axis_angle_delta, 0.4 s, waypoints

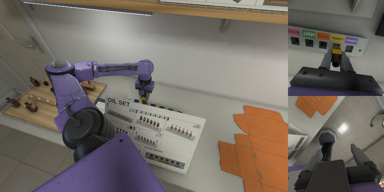R 310 -279 1243, 0 0 -100, 0 -100 0, 94. L 384 438 967, 0 -1 -100, -53 85 0, 29. Base. Head 53 50. Camera 96 62 1537, 39 51 -77, 80 -60 0

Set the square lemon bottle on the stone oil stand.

right position: 0.0 -0.1 0.0
left position: -0.2 0.0 -1.3; rotation: -0.01 -0.04 1.00 1.1; gripper: 2.0
base: 0.0 0.0 0.0
head: -0.8 -0.1
